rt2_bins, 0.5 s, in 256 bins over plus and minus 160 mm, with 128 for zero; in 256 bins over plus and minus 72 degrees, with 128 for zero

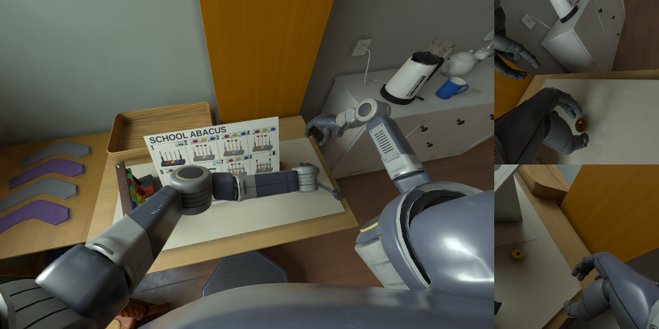R 524 -385 121, 0 0 -100, 87 49 0, 46, tips 15 16 125, 24 77 126, 6 77 125, -10 40 66, -21 39 59. L 372 -310 36, 0 0 -100, -72 69 0, 36, tips 15 -21 125, 24 -72 126, 6 -72 126, -10 -40 66, -22 -39 59. Base. Head -11 57. Camera 102 -17 689, 53 -10 -84, -20 -98 0

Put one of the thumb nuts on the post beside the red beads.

0 128 128 128 128 128 128 133 128 128 128 128 128 128 128 128 128 128 128 128 128 128 128 128 128 121 128 128 128 238 128 121 125 127 132 127 128 131 126 128 128 125 129 127 126 128 128 128 128 128
